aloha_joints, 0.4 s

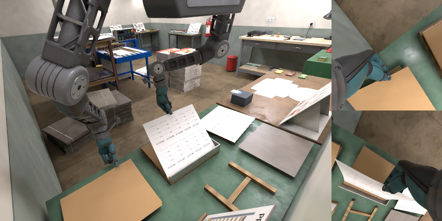R joints 12 17 -77 98 34 -92 82, 108 28 1025, -83 4 -56, 55 -13 -83, 0, tips 15 39 125, 16 52 126, 7 44 66, -10 42 59. L joints -10 39 -40 77 36 -64 25, 129 336 872, -82 5 -57, -57 -4 82, 0, tips 14 -40 126, 16 -53 126, 6 -44 74, -10 -40 66. Torso joints 723. Base. Camera -438 484 1465, 67 -53 -51, -64 -77 -4
[-0.178, 0.682, -0.701, 1.344, 0.630, -1.120, 0.438, 0.00, 0.014, -0.040, 0.126, 0.016, -0.053, 0.126, 0.006, -0.044, 0.074, -0.010, -0.040, 0.066, 0.211, 0.297, -1.341, 1.709, 0.589, -1.605, 1.427, 0.00, 0.015, 0.039, 0.125, 0.016, 0.052, 0.126, 0.007, 0.044, 0.066, -0.010, 0.042, 0.059, 0.723, 0.000, 0.000, 0.000]

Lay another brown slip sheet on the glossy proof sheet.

[-0.234, 0.763, -0.674, 1.506, 0.647, -1.182, 0.492, 0.00, 0.015, -0.049, 0.122, 0.017, -0.044, 0.123, 0.007, -0.044, 0.072, -0.010, -0.040, 0.063, 0.248, 0.183, -1.314, 1.327, 0.602, -1.404, 1.253, 0.00, 0.015, 0.048, 0.122, 0.018, 0.044, 0.123, 0.007, 0.044, 0.067, -0.010, 0.042, 0.059, 0.723, 0.000, 0.000, 0.000]
